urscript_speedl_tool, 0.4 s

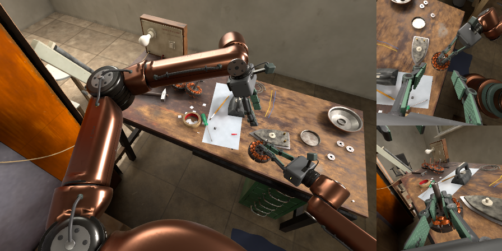R 321 722 400, -55 26 79, 82 1 57, 14. L 243 561 450, 45 88 -17, -34 0 -94, 70. Camera 846, 0 82 58, 100 0 0

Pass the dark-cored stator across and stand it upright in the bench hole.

speedl(in_tool([-0.033, 0.001, 0.008, 0.00, 0.01, -0.01]), a=5) # right
rq_move(254) # right
speedl(in_tool([0.001, 0.001, -0.011, 0.00, 0.00, 0.00]), a=5) # left
rq_move(126) # left
